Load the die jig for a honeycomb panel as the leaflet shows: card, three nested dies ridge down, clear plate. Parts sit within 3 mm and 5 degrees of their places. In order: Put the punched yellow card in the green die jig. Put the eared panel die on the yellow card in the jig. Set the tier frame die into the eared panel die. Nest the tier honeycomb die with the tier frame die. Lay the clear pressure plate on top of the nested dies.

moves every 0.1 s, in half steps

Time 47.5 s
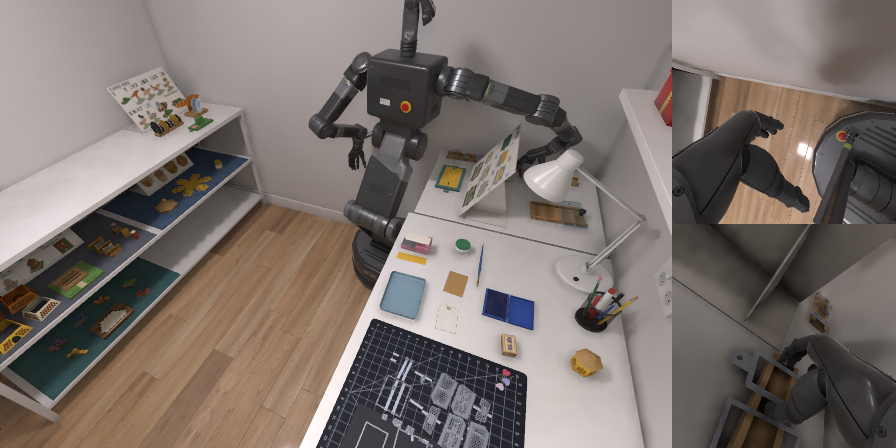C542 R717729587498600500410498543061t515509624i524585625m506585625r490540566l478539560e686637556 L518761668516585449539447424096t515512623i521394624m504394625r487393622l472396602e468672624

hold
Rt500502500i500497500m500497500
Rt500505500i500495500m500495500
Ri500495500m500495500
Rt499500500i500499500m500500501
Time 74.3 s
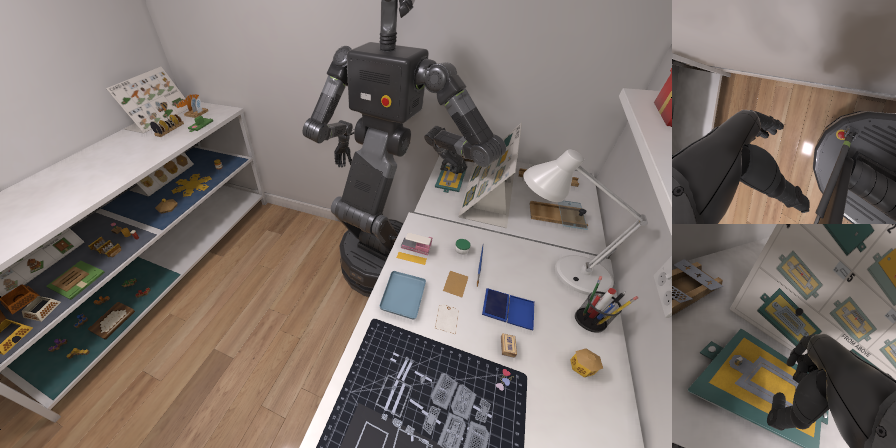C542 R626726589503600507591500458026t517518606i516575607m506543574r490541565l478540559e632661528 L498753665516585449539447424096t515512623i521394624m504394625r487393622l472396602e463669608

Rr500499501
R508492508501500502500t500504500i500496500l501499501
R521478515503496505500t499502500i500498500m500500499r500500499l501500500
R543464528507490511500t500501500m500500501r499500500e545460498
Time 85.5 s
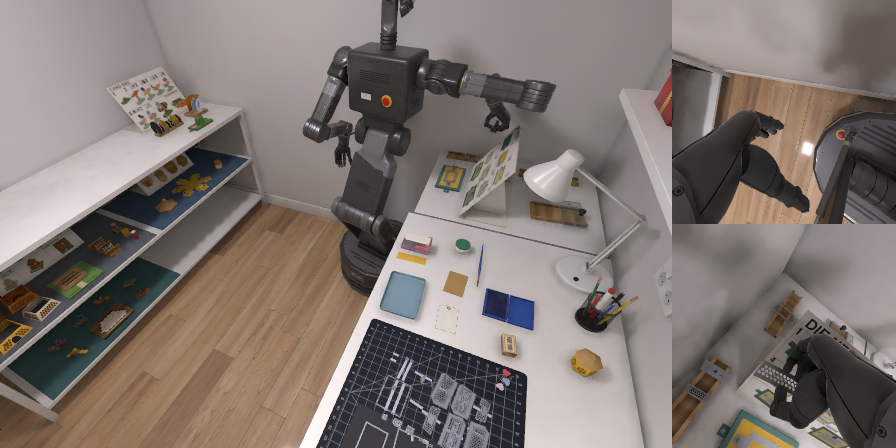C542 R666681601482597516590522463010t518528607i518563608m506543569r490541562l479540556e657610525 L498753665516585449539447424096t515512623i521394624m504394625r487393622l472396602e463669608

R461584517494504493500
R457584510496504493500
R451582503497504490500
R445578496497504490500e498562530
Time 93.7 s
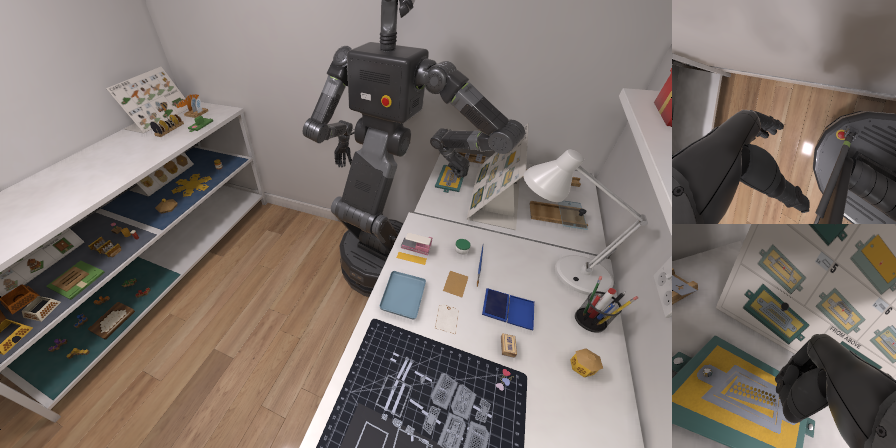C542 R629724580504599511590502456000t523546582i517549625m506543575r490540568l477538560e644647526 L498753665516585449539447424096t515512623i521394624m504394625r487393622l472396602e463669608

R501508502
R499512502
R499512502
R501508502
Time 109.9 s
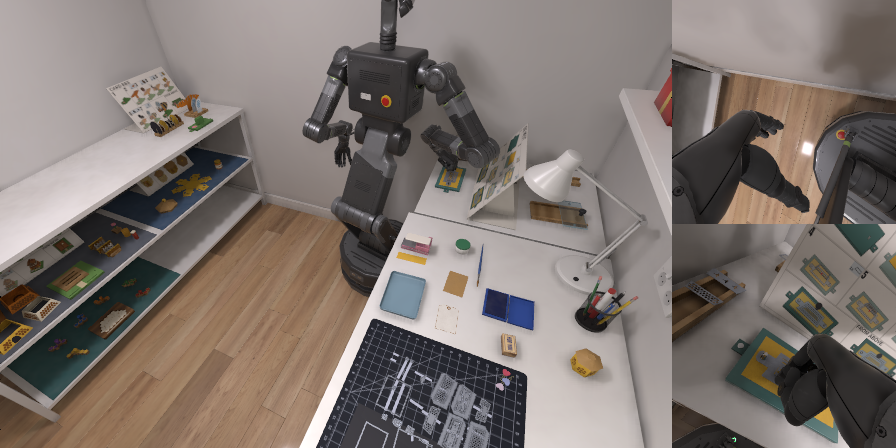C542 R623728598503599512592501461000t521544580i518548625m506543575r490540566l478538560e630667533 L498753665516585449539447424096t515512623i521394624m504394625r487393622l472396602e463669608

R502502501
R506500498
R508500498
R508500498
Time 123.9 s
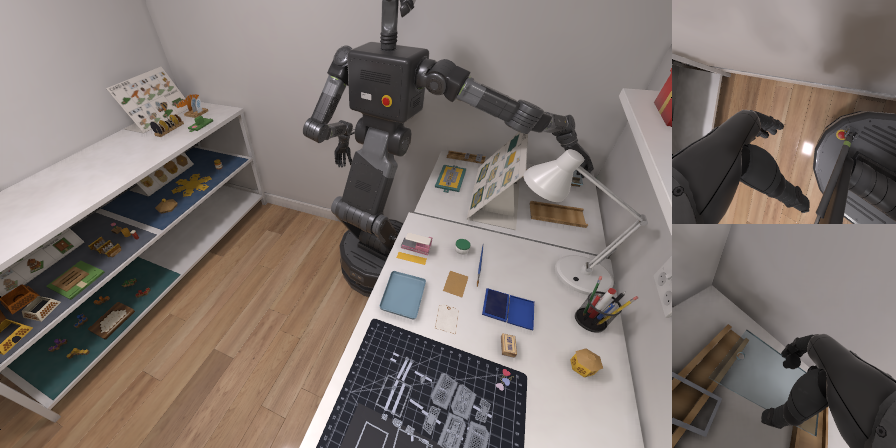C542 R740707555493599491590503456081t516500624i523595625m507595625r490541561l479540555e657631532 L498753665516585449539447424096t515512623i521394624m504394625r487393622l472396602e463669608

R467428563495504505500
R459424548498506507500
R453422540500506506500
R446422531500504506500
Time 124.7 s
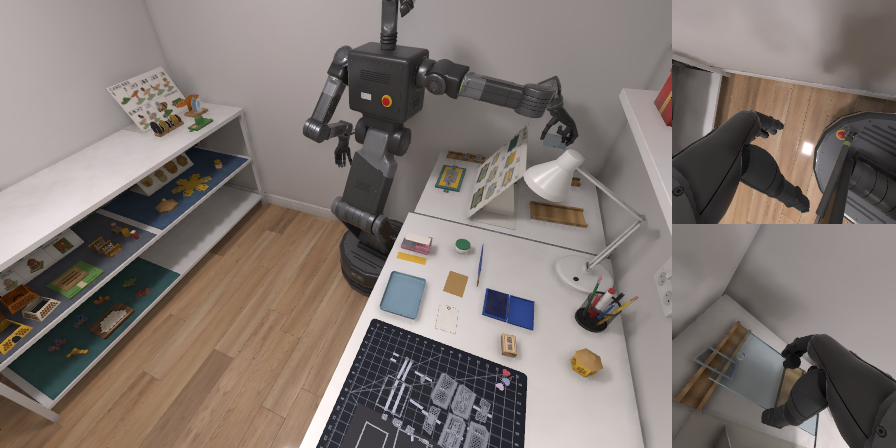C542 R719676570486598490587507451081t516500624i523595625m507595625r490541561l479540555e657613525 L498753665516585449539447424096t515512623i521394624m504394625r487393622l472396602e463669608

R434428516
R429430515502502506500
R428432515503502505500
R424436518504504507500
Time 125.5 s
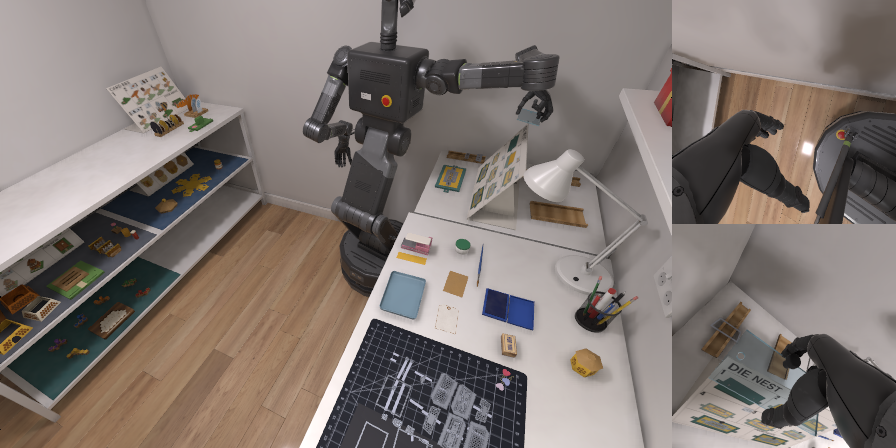C542 R687651577480598495585514449081t516500624i523595625m507595625r490541561l479540555e650589519 L498753665516585449539447424096t515512623i521394624m504394625r487393622l472396602e463669608

R414508544511500501500
R424534547513500501500
R432552549513500501500
R440564547512498499500
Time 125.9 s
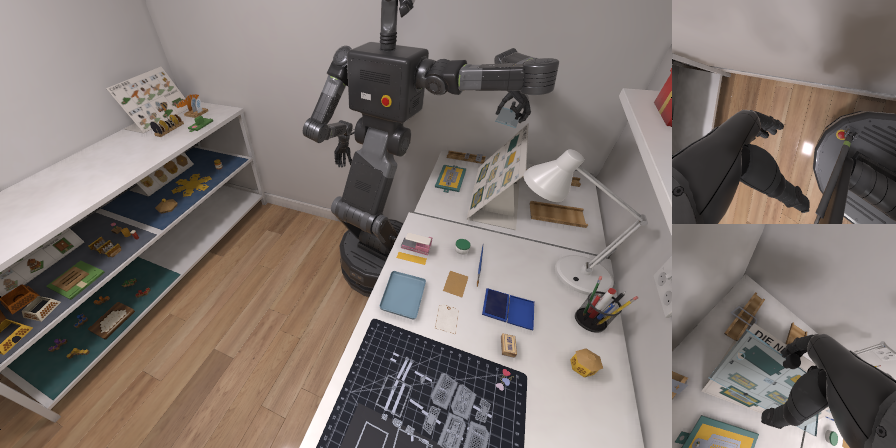C542 R671657586481598503585518450081t516500624i523595625m507595625r490541561l479540555e652595520 L498753665516585449539447424096t515512623i521394624m504394625r487393622l472396602e463669608

R448572545510498497500
R454578544510498497500
R457582541509498495500
R460584536509498494500
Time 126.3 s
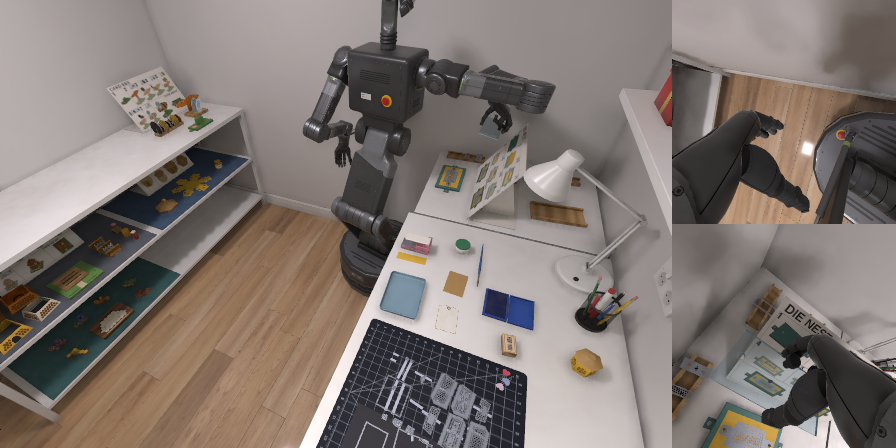C542 R661673595483598510586519453081t516500624i523595625m507595625r490541561l479540555e657614525 L498753665516585449539447424096t515512623i521394624m504394625r487393622l472396602e463669608

R461584531507498494500
R459584525505498495500
R458586522504498493500
R454586514502498491500
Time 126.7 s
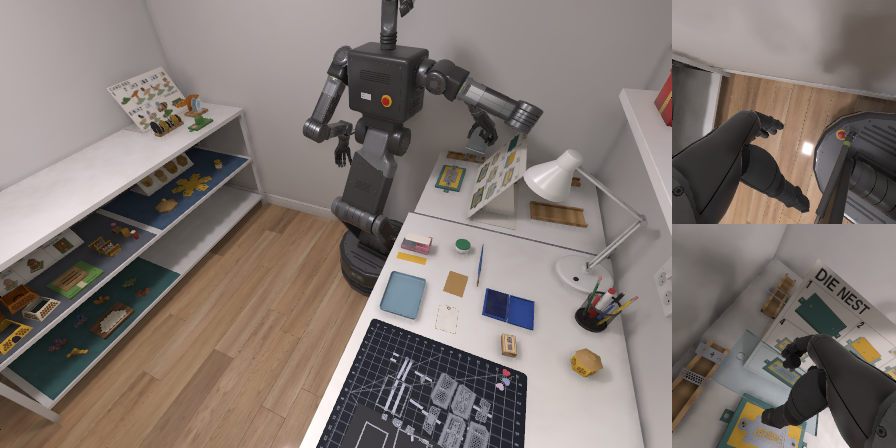C542 R653692600488598514588517455081t516500624i523595625m507595625r490541561l479540555e655633530 L498753665516585449539447424096t515512623i521394624m504394625r487393622l472396602e463669608

R450584507500498492500
R445578496498498492500
R441574487494498491500
R437568475491498490500
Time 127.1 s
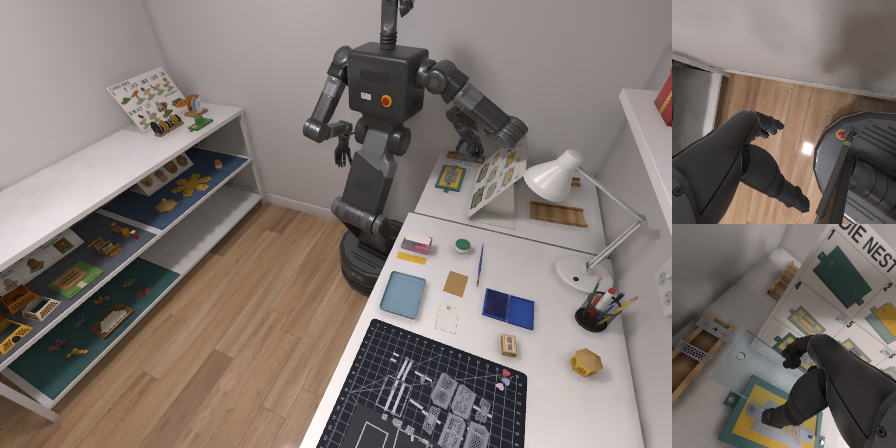C542 R641709599493599512589511456081t516500624i523595625m507595625r490541561l479540555e648649533 L498753665516585449539447424096t515512623i521394624m504394625r487393622l472396602e463669608

R435562468489498490500
R438552463490498492500e467538501
R445542465490498494500
R462530473491500496500
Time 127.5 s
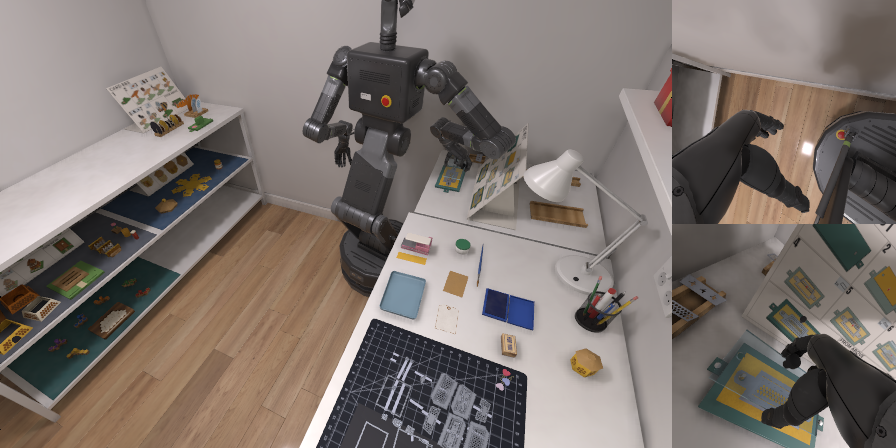C542 R629721592499600505590503457081t516500624i523595625m507595625r490541561l479540555e641658533 L498753665516585449539447424096t515512623i521394624m504394625r487393622l472396602e463669608

R474522480493500498500
R487512491496500499500
hold
hold
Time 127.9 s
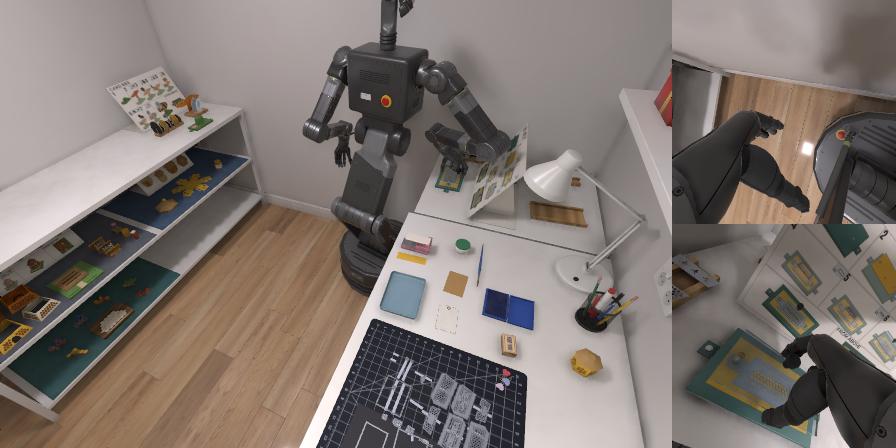C542 R625724589500600501590500457081t516500624i523595625m507595625r490541561l479540555e638660533 L498753665516585449539447424096t515512623i521394624m504394625r487393622l472396602e463669608

hold
hold
hold
R502498501
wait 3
R501500502498500501500
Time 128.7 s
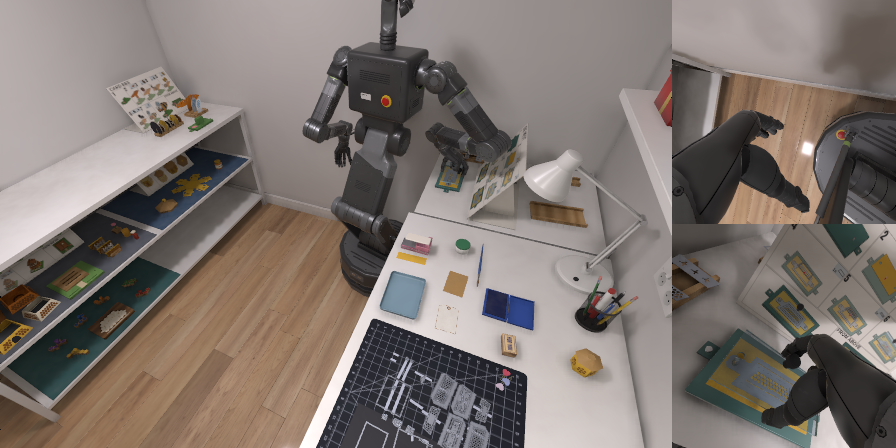C542 R625724589500600501590500457081t516500624i523595625m507595625r490541561l479540555e638660533 L498753665516585449539447424096t515512623i521394624m504394625r487393622l472396602e463669608

R501502504496500501500
R501504504496500501500
R501506504496500501500
R501510502496500501500
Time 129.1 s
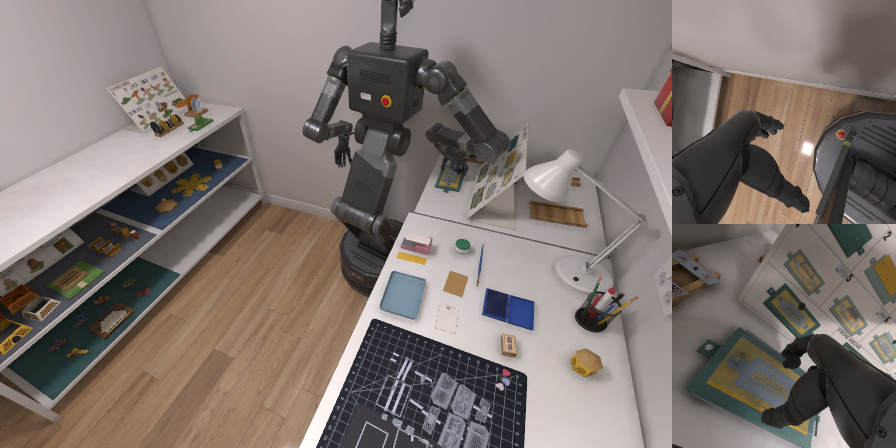C542 R626725589499600499590500457081t516500624i523595625m507595625r490541561l479540555e638661534 L498753665516585449539447424096t515512623i521394624m504394625r487393622l472396602e463669608

R501514502
R501514502
R501510502
R499504502
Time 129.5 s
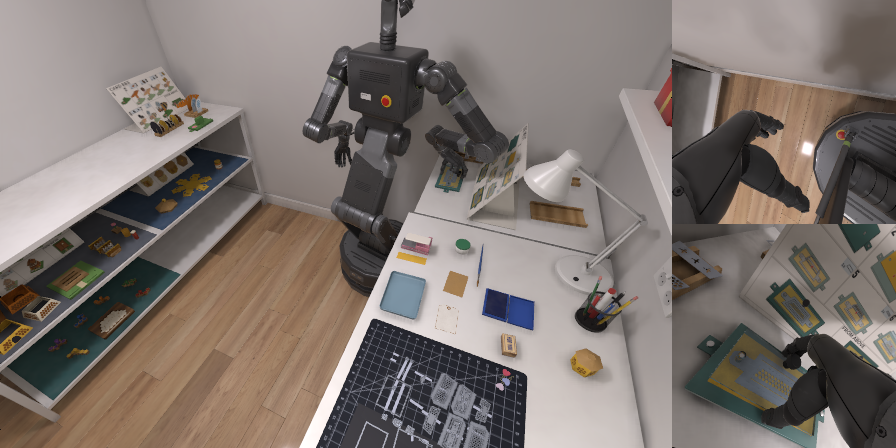C542 R626728589499600498590500457081t516499624i523595625m507595625r490541561l479540555e637662534 L498753665516585449539447424096t515512623i521394624m504394625r487393622l472396602e463669608

hold
R501500502
hold
Rt499504500m500498500
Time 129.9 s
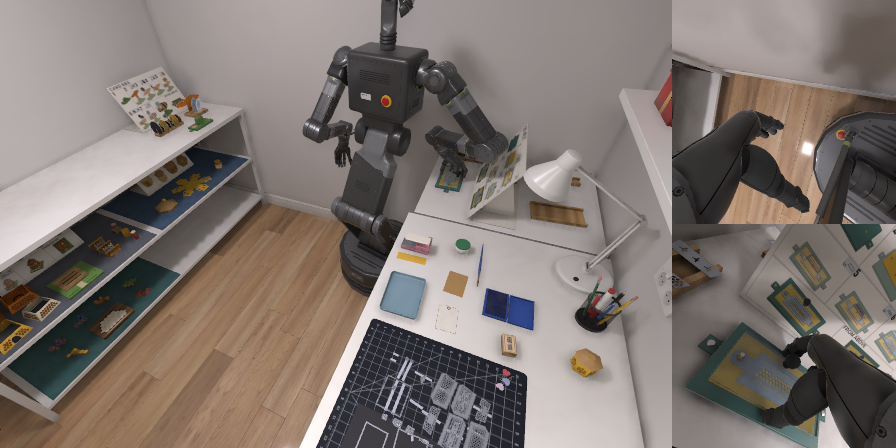C542 R625728589499600498590500457081t516499624i523595625m507595625r490541561l479540555e637662534 L498753665516585449539447424096t515512623i521394624m504394625r487393622l472396602e463669608

Rt500501500i500499500m500499500
Rt500499500i500501500m500501500
Rt500499500i500502500m500502500
Rt500498500i500503500m500502500
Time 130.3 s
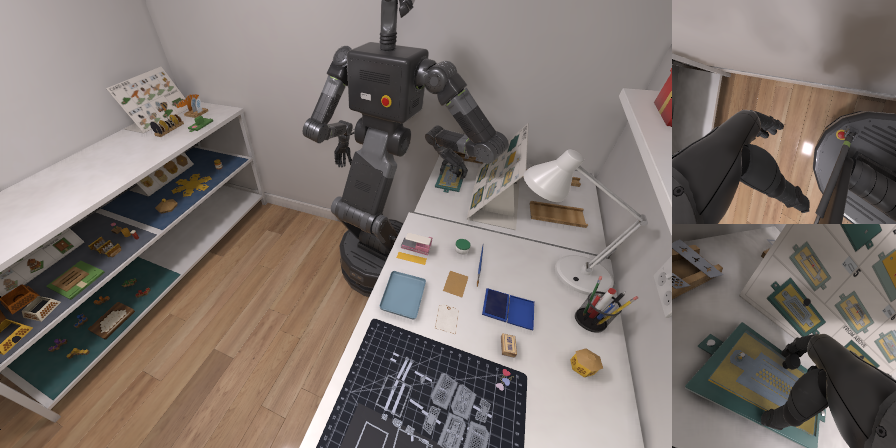C542 R625728589499600498590500457083t515498624i523596625m507596625r490541561l479540555e637662534 L498753665516585449539447424096t515512623i521394624m504394625r487393622l472396602e463669608

Rt500498500i500503500m500503500
Rt500495500i500504500m500505500r500500502l500500502
hold
Rt500497500r500499503
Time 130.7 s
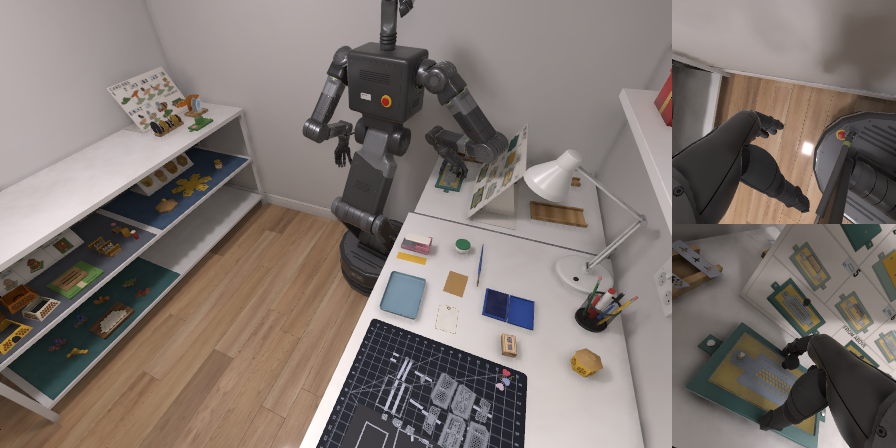C542 R625728589499600498590500457094t515493624i523601625m507601625r490540564l478540557e637662534 L498753665516585449539447424096t515512623i521394624m504394625r487393622l472396602e463669608

Rr500500502l500500502
R501496502r500500502
R500486500504498499500
R500474494509494495500r500500501l500499501
R500464484516488490500
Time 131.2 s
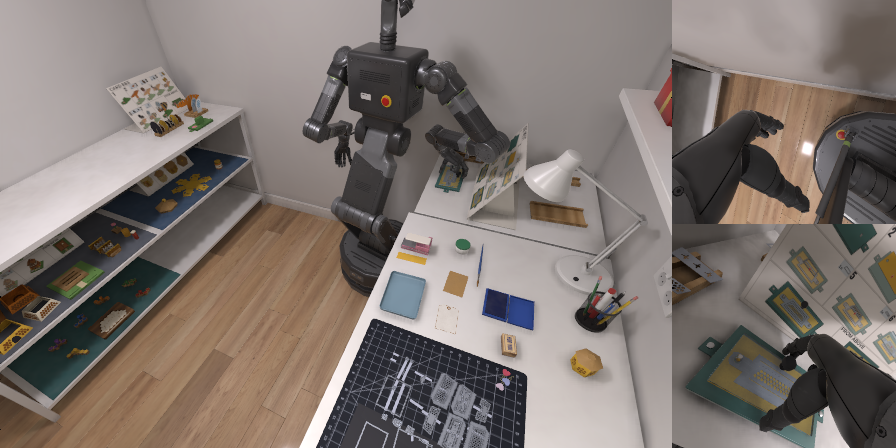C542 R626726588501600501591500458094t515492624i523601625m507602625r490540566l478540559e638660532 L498753665516584449539447424096t515512623i521394624m504394625r487393622l472396602e463669608

R497458474519482487500
R495456460520478482500l501500500
R493458450519476478500
R491462444516476475500e494444446
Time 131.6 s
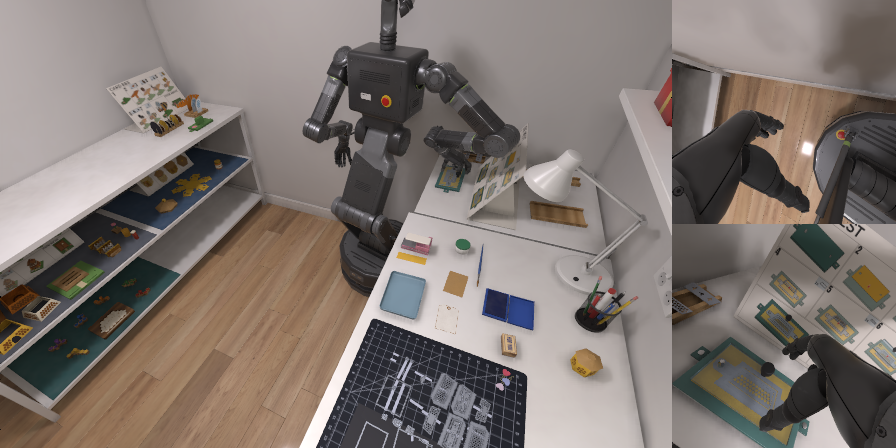C542 R625717581512598516596493472094t515492624i523601625m507602625r490540566l479539559e640648523 L498753665516585449539447424096t515512623i521394624m504394625r487393622l472396602e463669608

R491466444510480477500e484450446
R492472455507484479500e483462459
R494480469504488484500e486474473
R498490484e488488485
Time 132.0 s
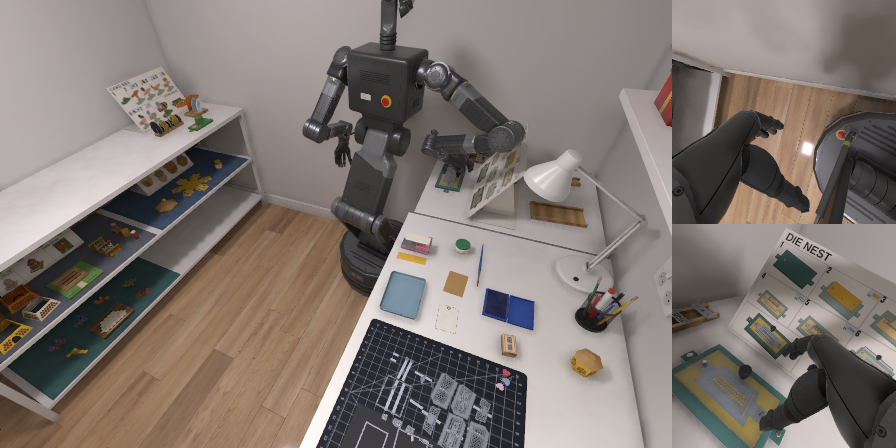C542 R624711571524594524597480484094t515492624i523601625m507602625r490540566l479539559e637640514 L498753665516585449539447424096t515512623i521394624m504394625r487393622l472396602e463669608

Re495496495
hold
hold
hold
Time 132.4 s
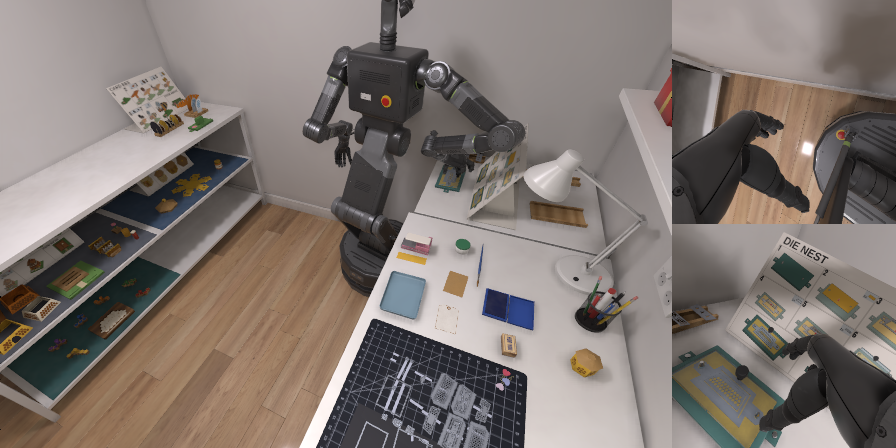C542 R624711570525594524596479484094t515492624i523601625m507602625r490540566l479539559e637639513 L498753665516585449539447424096t515512623i521394624m504394625r487393622l472396602e463669608

hold
hold
hold
hold
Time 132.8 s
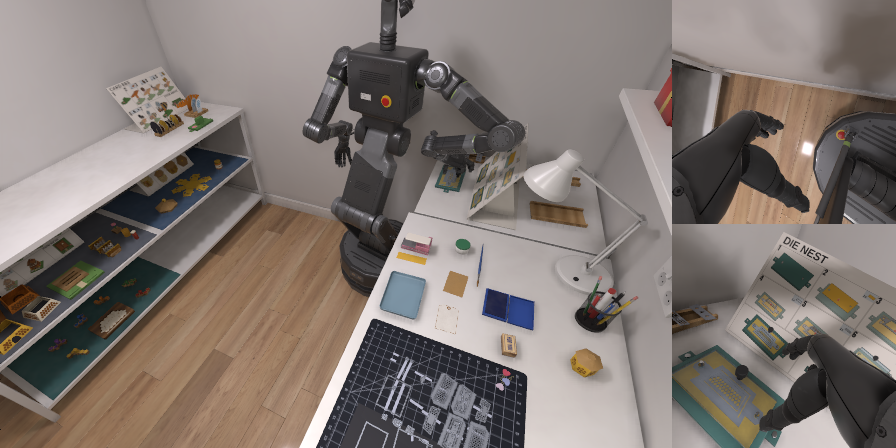C542 R624711570525594524596479484094t515492624i523601625m507602625r490540566l479539559e637639513 L498753665516585449539447424096t515512623i521394624m504394625r487393622l472396602e463669608

hold
hold
hold
hold
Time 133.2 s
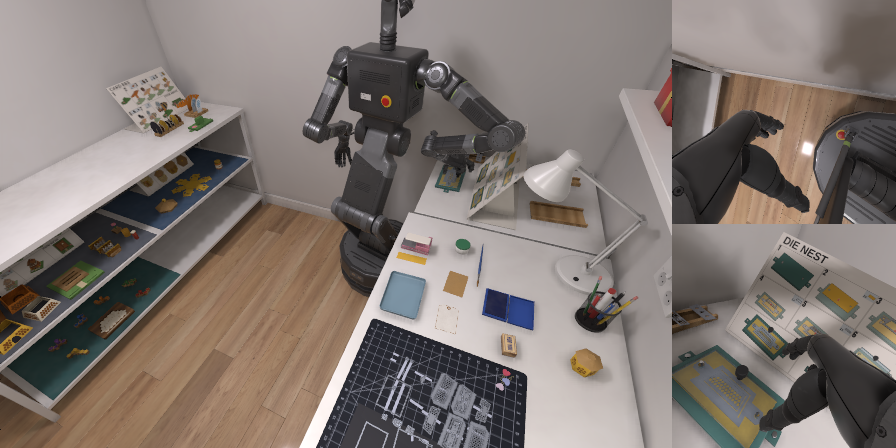C542 R624711570525594524596479484094t515492624i523601625m507602625r490540566l479539559e637639513 L498753665516585449539447424096t515512623i521394624m504394625r487393622l472396602e463669608

done
